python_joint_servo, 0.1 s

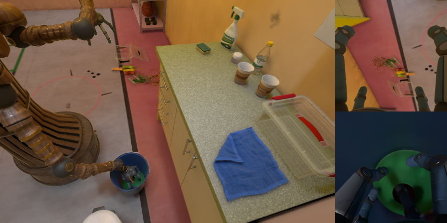R joints 67 38 -125 56 6 -33 -94, 574 -444 79, 40 -22 -89, -80 39 -46, 19, tips 0 -22 183, 58 0 179, 0 16 179, -58 0 179. L joints -35 104 79 126 -97 -95 -66, 535 424 876, 18 -7 -98, -89 -44 -14, 195, tips 0 110 179, 110 0 179, 0 -110 179, -110 0 179. Torso joints 43. Camera 569 -954 1607, 24 58 -78, 95 -30 7
right.servo_j([1.170, 0.669, -2.186, 0.977, 0.097, -0.579, -1.639])
right.gripper.move(0.019)
right.move_thumb(0.000, -0.022, 0.183)
right.move_index(0.058, 0.000, 0.179)
right.move_middle(0.000, 0.016, 0.179)
right.move_ring(-0.058, 0.000, 0.179)
left.servo_j([-0.602, 1.821, 1.377, 2.195, -1.700, -1.652, -1.161])
left.gripper.move(0.195)
left.move_thumb(0.000, 0.110, 0.179)
left.move_index(0.110, 0.000, 0.179)
left.move_middle(0.000, -0.110, 0.179)
left.move_ring(-0.110, 0.000, 0.179)
torso.move(0.043)

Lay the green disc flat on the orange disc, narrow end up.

right.servo_j([1.163, 0.674, -2.189, 0.977, 0.120, -0.581, -1.649])
right.gripper.move(0.023)
right.move_thumb(0.000, -0.028, 0.184)
right.move_middle(0.000, 0.014, 0.179)
